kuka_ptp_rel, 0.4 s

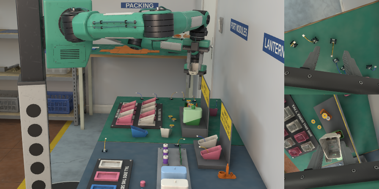R joints 97 54 -95 103 -83 90 -9, 574 -287 1059, -4 3 -100, 85 -52 -5, 38. L joints 70 9 -76 60 67 -89 93, 708 27 883, -1 0 -100, 71 -71 -1, 53. Torso joints 680. Base. Camera -44 -1805 1382, 24 93 -27, 97 -24 1

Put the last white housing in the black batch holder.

R: PTP_REL {A1 2.44, A2 -4.75, A3 -1.32, A4 12.75, A5 1.51, A6 -3.82, A7 36.23}
R: GRIP(35.8)
L: PTP_REL {A1 0.08, A2 -0.67, A3 -1.02, A4 -2.56, A5 0.79, A6 1.69, A7 -0.05}
SET_torso({t1 -2.2})
